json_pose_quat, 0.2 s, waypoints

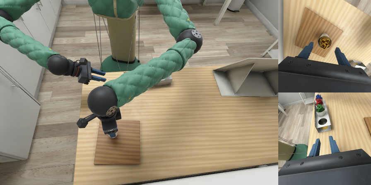R 711 129 103, -32 75 -57, 92 40 0, 30. L 961 248 128, 0 0 -100, -89 -46 0, 73. Camera 1150 371 724, -53 -6 -85, -19 98 5
{"right": {"position": [0.711, 0.129, 0.103], "rotation": [0.385, -0.487, -0.741, -0.255], "gripper": 0.030}, "left": {"position": [0.961, 0.248, 0.128], "rotation": [0.001, -0.853, 0.522, -0.001], "gripper": 0.073}}

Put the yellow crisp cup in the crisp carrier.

{"right": {"position": [0.711, 0.128, 0.103]}, "left": {"position": [0.963, 0.246, 0.111], "rotation": [0.002, -0.853, 0.521, -0.001]}}
